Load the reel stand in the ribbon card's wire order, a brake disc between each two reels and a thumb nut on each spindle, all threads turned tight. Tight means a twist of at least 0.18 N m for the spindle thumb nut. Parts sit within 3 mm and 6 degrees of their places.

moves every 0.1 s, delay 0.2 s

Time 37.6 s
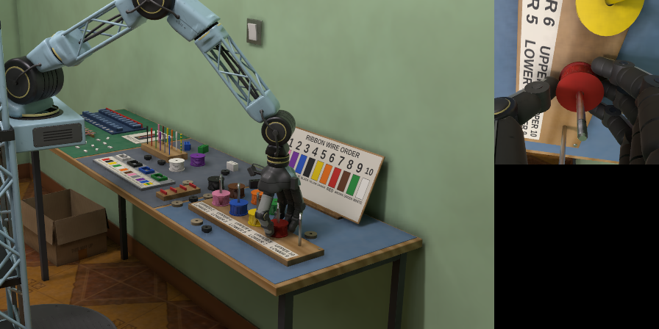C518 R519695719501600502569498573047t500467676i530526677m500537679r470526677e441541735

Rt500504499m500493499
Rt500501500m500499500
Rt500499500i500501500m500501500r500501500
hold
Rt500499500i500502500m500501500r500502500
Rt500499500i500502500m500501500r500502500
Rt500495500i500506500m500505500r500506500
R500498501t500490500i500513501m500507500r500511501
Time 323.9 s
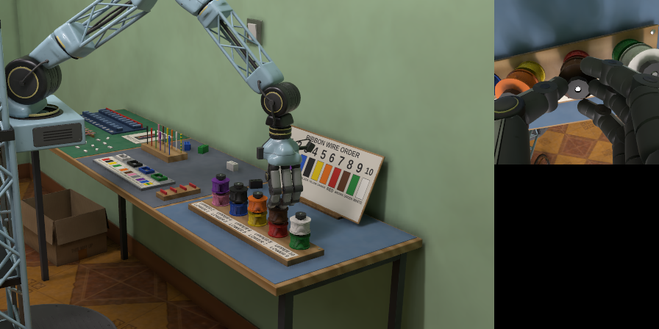C518 R521676720501600500525500403024t500477676i530513676m500524678r470513676e443531763

R499501500500550500500
R499501500500550500500t500509497i500499500r500499500
R499502500500550500500t500510497m500485496
R499502500501549500500t500511497
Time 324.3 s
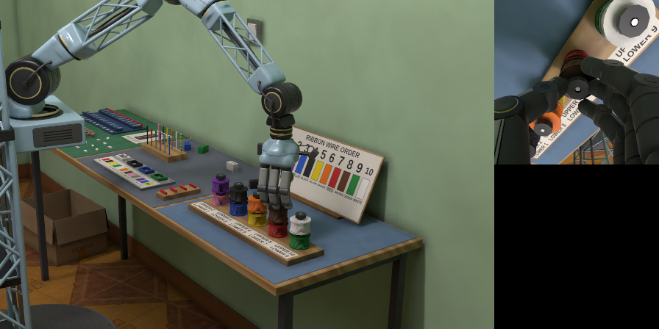C518 R521676720500600500454500411024t500477676i530514676m500524678r470514676e446535772

R498501500501549500500
R498502501500548500500t500510497
R498502501500548500500t500509497m500488496
R499502501500543500500t500508497i500501500r500501500
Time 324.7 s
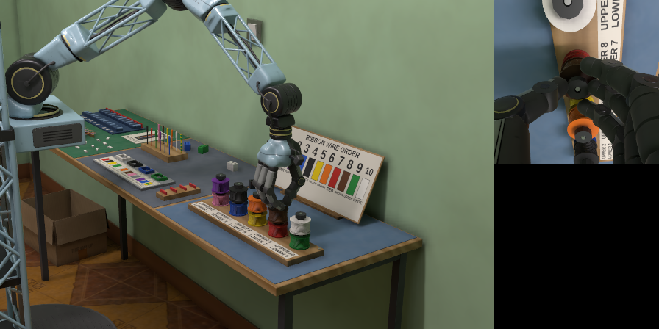C518 R521676719500600500410500455024t500477676i530513676m500524678r470513676e449539780

R499502501501527501500t500507498i500502501m500489497
Rr500502501
R500502502500501500500m500488497
Rr500501500
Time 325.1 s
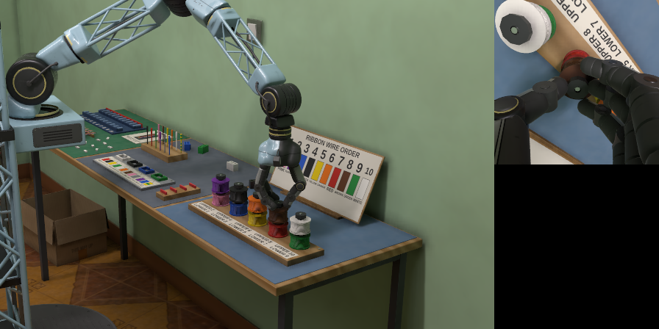C518 R520676719500600500402500521024t500477676i530513676m500524678r470513676e451543786

hold
Rt500505498m500492498
Rt500501499m500498499
Rt500499500m500501500
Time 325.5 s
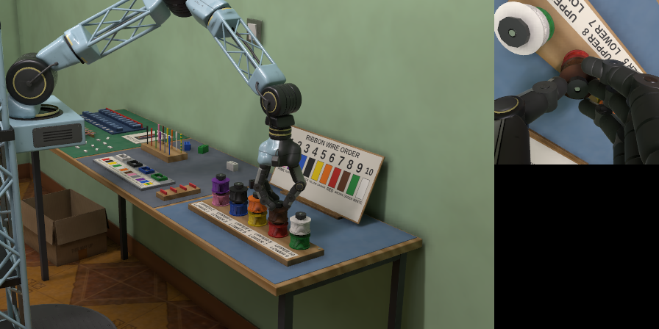C518 R520676719500600500402500522025t500476676i530514677m500524679r470514676e451543787

R500502502500500500500i500501500r500501501
Rt500499500i500502500m500501500r500502501
Rt500499500i500502500
R499500500500495500500t500497500i500504500m500503500r500504500
R500500500500478500500t500493500i500511501m500507500r500510501
R500500500500461500500t500491499i500512501m500508499r500512500
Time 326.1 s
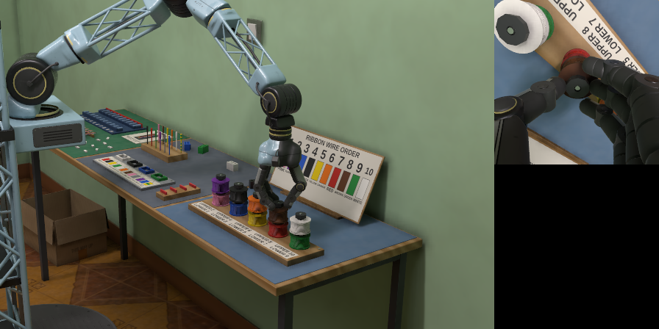C518 R520676719500600500402500522029t500474676i530516677m500526679r470516677e451543787

R500499500500453500500t500495500i500510501r500510501
R500499501500452500500t500499500
R500499501500452500500m500499500
R500499501500452500500m500497500
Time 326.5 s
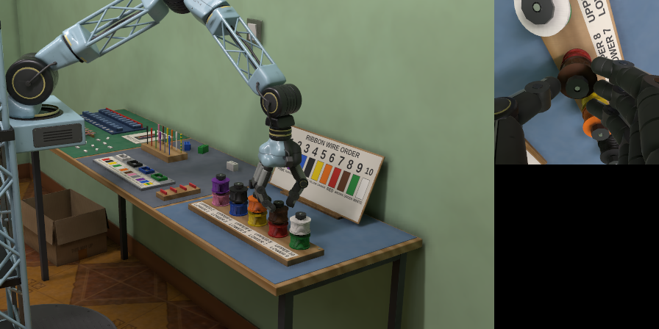C518 R520676719500600500403500476043t500467676i530527678m500533678r470527677e449540782

R499499501500451500500i500501500m500496500r500501500
R499499501500451500500
R499499500500451500500
R499499500500450500500
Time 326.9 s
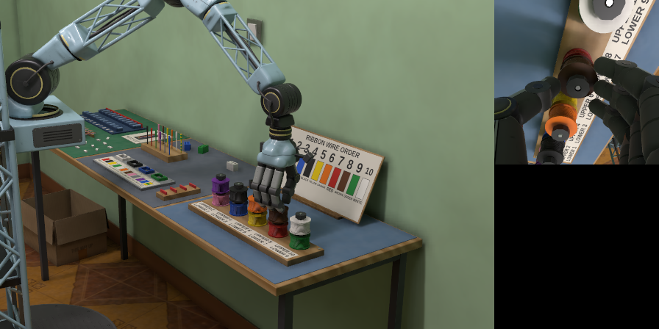C518 R520676720500600500442500418040t500468676i530529678m500531678r470529678e446535774

R499499500500449500500
R500499499500449500500
R500500500500449500500
R500500500500449500500
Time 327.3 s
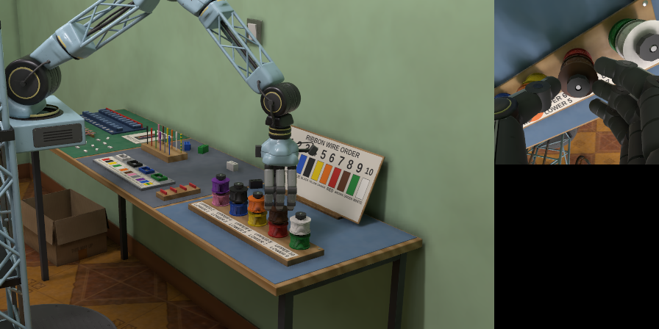C518 R520676720500600500512500401039t500468676i530529678m500530678r470529678e443532765

R499499500500449500500
R499499499500449500500
R500500499500448500500
R500500499500448500500
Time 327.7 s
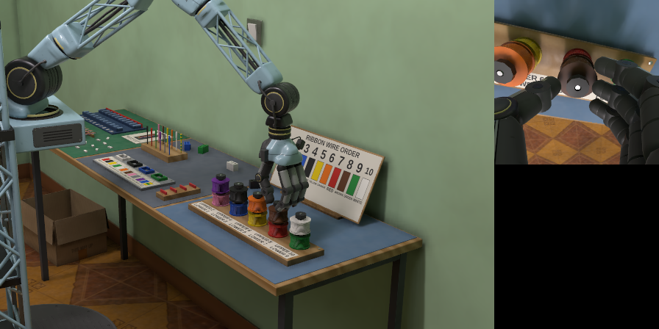C518 R520676720500600500577500436039t500468676i530529678m500530678r470529678e440530755

R500500500500449500500
R499500500500449500500
R500500500500449500500
R500500499500449501500
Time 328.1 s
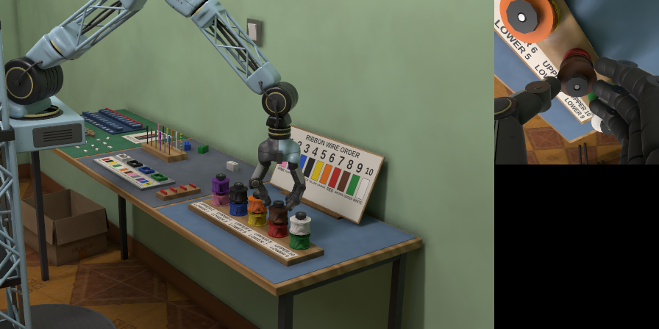C518 R520676720500600500600500506039t500468676i530529678m500530678r470529678e437529745

R500500499500448501500
R500500499500448500500
R500500499500449500500
R500500500500449500500
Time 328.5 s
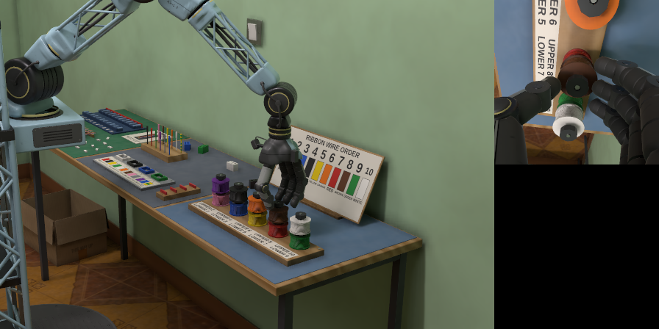C518 R520676720500600500568500573039t500468676i530529678m500530678r470529678e434530735

R500500501500450500500e492507475
R500500500500450500500
R500500500500451500500
R501500500500451500500
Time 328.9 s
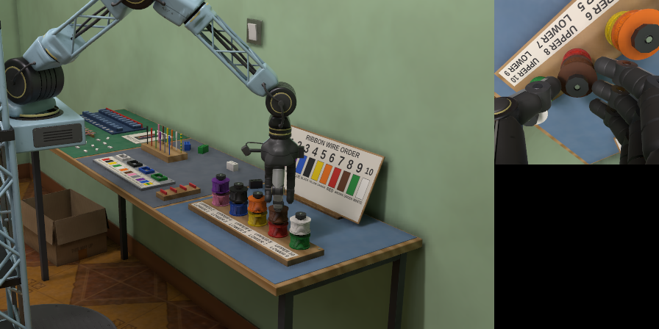C518 R520676720500600500509500600038t500468676i530529678m500530678r470529678e430533726

R500500501500460500500
R500500500500479500500
R500500500500494500500
hold
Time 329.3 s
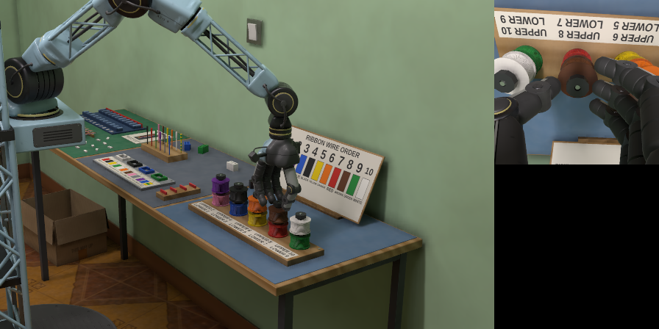C518 R520676720500600500438500578038t500468676i530529678m500530678r470529678e428536717

hold
R501500500t500504500i500497500m500498500r500497500
R502501501500501500500t500507500i500494500m500494500r500493500
Rt500505500i500491500m500491500r500490500
Rt500505500i500496500m500491500r500495500
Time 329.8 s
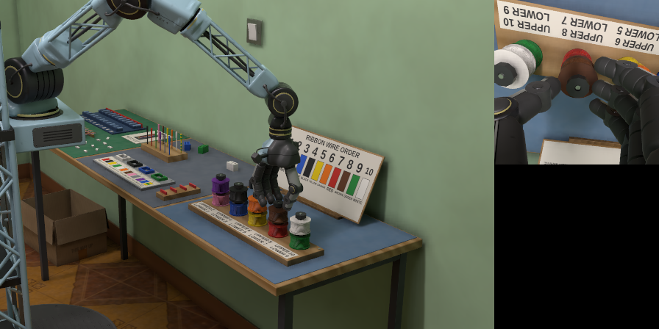C518 R520676719500600500433500575038t500468676i530529678m500530678r470529678e428537716

Rt500505500i500496500m500502500r500495500
R500500500500503500500t500503499i500499500m500499500r500499500
R500500499500520500500t500511496i500495498m500494498r500495498
R500500499500538499500t500520491i500490496m500487496r500490496
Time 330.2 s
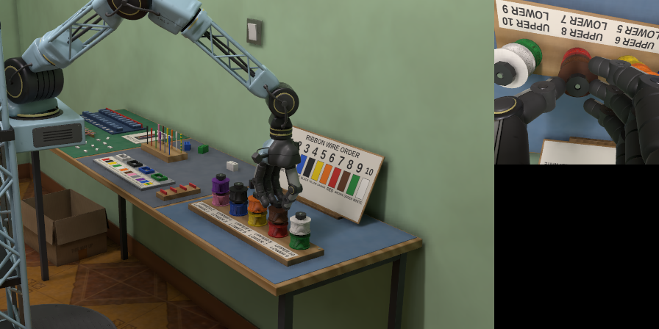C518 R521676720500600500434500575027t500475676i530522678m500525678r470521678e428537717

R500499499500547499500t500521491m500486496r500490496
R499499499500549500500t500521491i500492498m500484495r500492497
R499499500500550500500t500518492i500497499m500484495r500497499
R499499501500551500500t500518493i500497500m500481495r500497500
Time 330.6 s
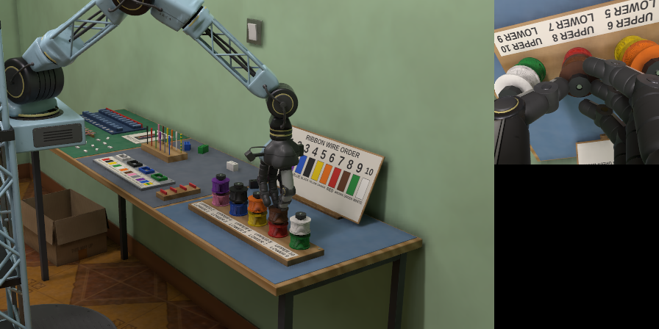C518 R521677719500600500473500596023t500480674i530514675m500526678r470513675e430535722

R499499501500552500500t500515494i500499500m500482495r500499500
R499499501500552500500t500514495i500500501m500483495r500500501
R499499501500552500500t500512495i500502501m500486496r500502501
R499499502500552500500t500510496i500503501m500487496r500503501e507496522
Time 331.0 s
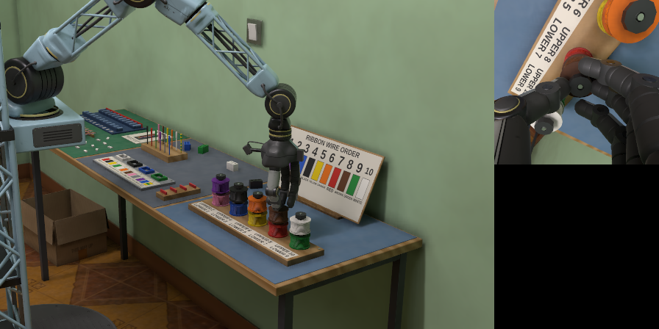C518 R520677718500600500546500589023t500481674i530510674m500527678r470509674e433532731

R500499502500552500500t500508497i500503501m500488497r500503501
R500499502500552500500t500507497i500503501m500487496r500503501
R500499501500552500500t500507498m500487497
R500500501500552500500
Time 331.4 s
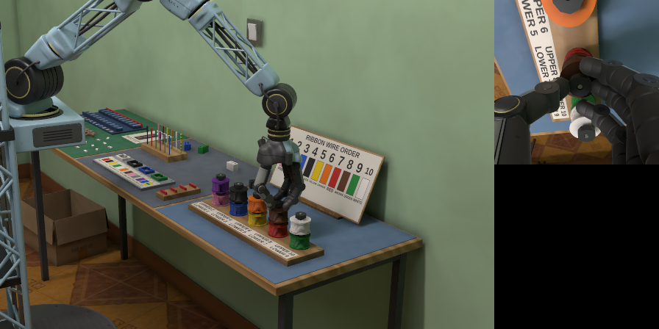C518 R519677719500600500594500533024t500480675i530512675m500527678r470511675e435530740

R500500501500552500500t500510497
R500500502500551500500
R500500502500551500500
R500500501500552500500t500509497
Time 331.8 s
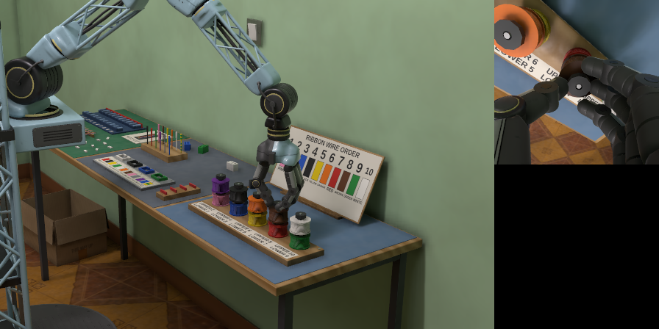C518 R519677719500600500591500459024t500478675i530514676m500526679r470513676e439529750

R500500501500552500500t500508497
R500500501500552500500
R500500501500551500500m500489497
R501500501500550500500i500501501r500501501
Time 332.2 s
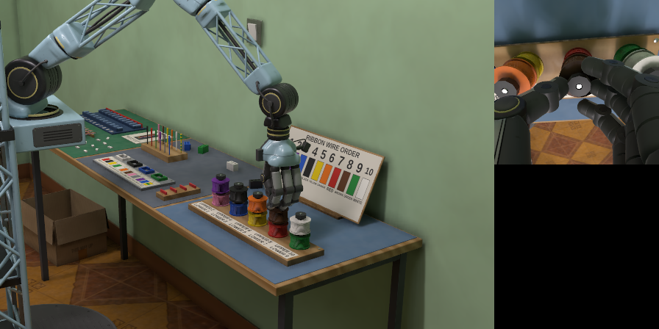C518 R519677720500600500547500412024t500479675i530514676m500526679r470513676e442531761

R501500501500550501500
R501500501500550501500
R501501501500550500500t500507498
R500501500500549500500
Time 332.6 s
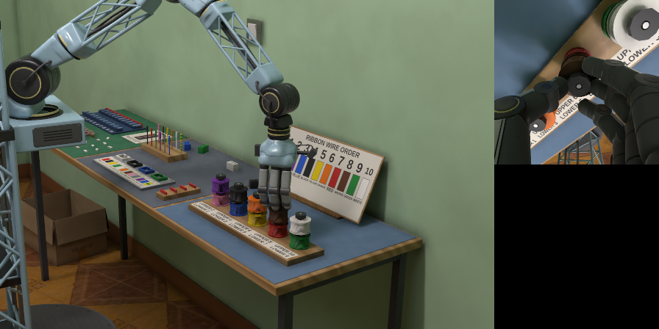C518 R520676720500600500466500406024t500478676i530515677m500526679r470514676e445534771

R500501500500548500500m500491497
R500501500500548500500t500507498
R500501500500548500500t500506498i500501500r500501500
R500501500501547500500
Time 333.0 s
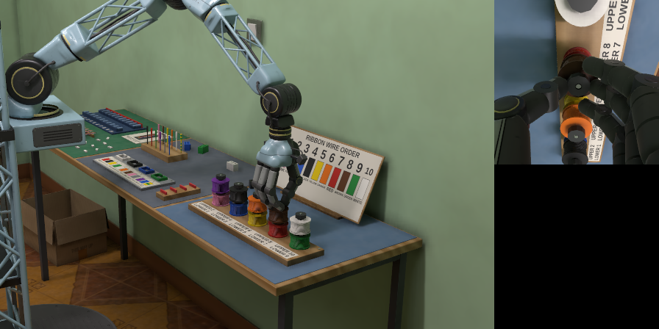C518 R520677720500600500413500451024t500478676i530515677m500525679r470514677e448538780

R500501500500540500500
R500501500500522500500t500507498m500491498
R499501501500507500500i500499500r500499500
Rt500508497m500490497
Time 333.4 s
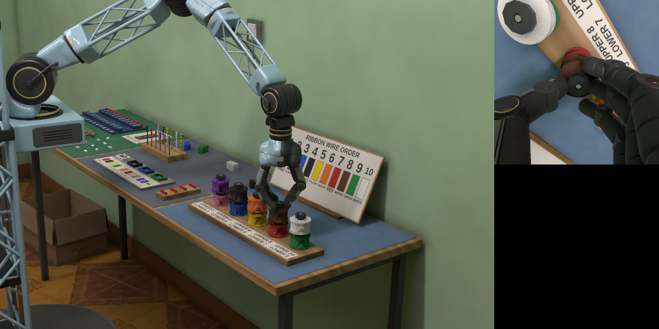C518 R521676720500600500401500515024t500478676i530516677m500525678r470515677e451543787

hold
Rt500505499m500494499
R499501500500500500500t500501500i500501500m500499500r500501500
Rt500499500m500501500
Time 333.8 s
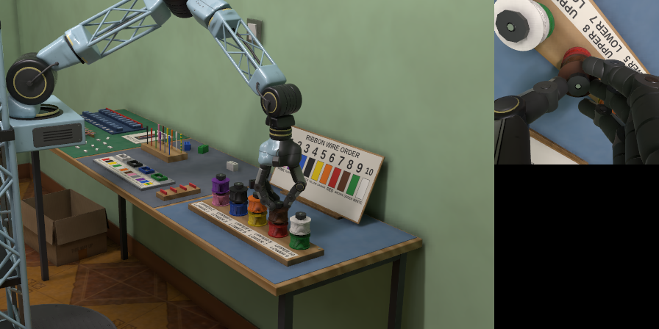C518 R521676720500600500402500522024t500478676i530515677m500525678r470514677e451544788

Ri500502500r500502500
Rt500499500i500502500m500501500r500502500
Rt500499500i500502500m500502500r500502500
R500500501500493500500t500496499i500505500m500506500r500505500
R499500501500475500500t500492500i500510501m500510500r500511501
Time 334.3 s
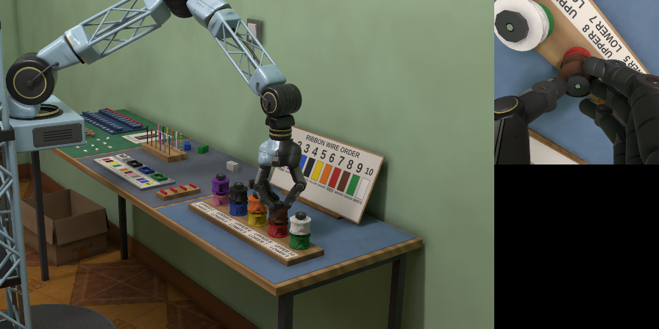C518 R521677720500600500402500522027t500476676i530516677m500526678r470515677e451544788

R499500500500459500500i500510501m500510500r500512501
R499499499500453500500t500495500i500508501m500508500
R500498499500452500500t500498500m500501500
R499498499500452500500m500496500
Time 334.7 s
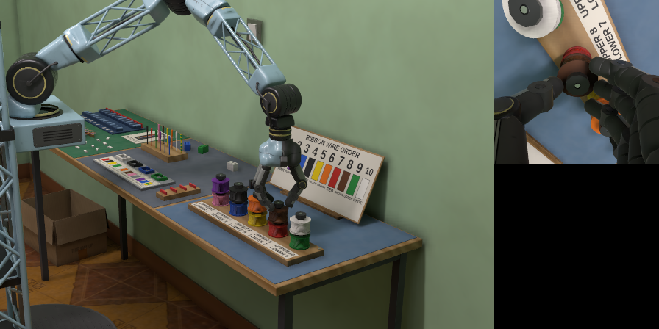C518 R520677720500600500401500490040t500470676i530525677m500533678r470524677e450541784

R499499499500451500500m500495500r500501500
R499499500500451500500m500495500
R499499500500451500500
R500498499500451499500m500498500
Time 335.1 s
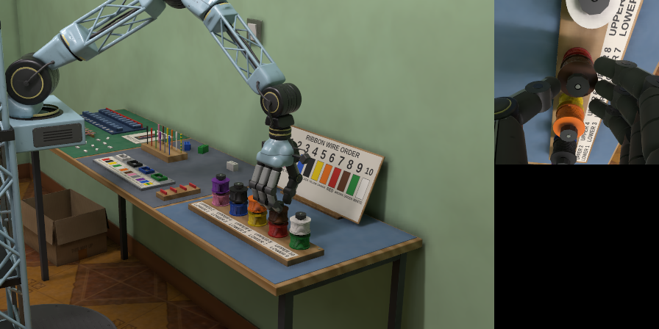C518 R520676720500600500431500428042t500468676i530529678m500533678r470529678e447536776

R500499499500450500500
R500499500500449500500m500499500
R500500500500449500500
R499500500500449500500
